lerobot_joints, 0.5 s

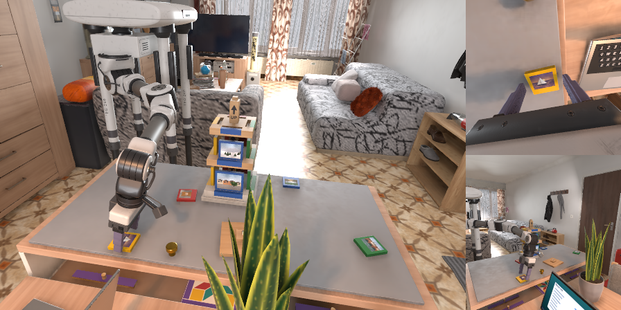R joints -56 92 102 51 68 84 -83, 823 298 38, 0 -23 -97, 100 1 0, 74. Torso joints 675. Base. Camera 1327 645 568, -88 -13 -46, -16 99 3
{"j1.pos": -55.9, "j2.pos": 91.8, "j3.pos": 101.7, "j4.pos": 50.9, "j5.pos": 67.7, "j6.pos": 83.5, "j7.pos": -83.3, "grip.pos": 67, "t1.pos": 674.7, "forward.pos": 0.0, "left.pos": 0.0, "turn_left.pos": 0.0}

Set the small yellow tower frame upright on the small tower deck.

{"j1.pos": -55.7, "j2.pos": 90.6, "j3.pos": 102.1, "j4.pos": 50.4, "j5.pos": 68.2, "j6.pos": 82.6, "j7.pos": -82.8, "grip.pos": 31, "t1.pos": 674.7, "forward.pos": 0.0, "left.pos": 0.1, "turn_left.pos": 0.0}
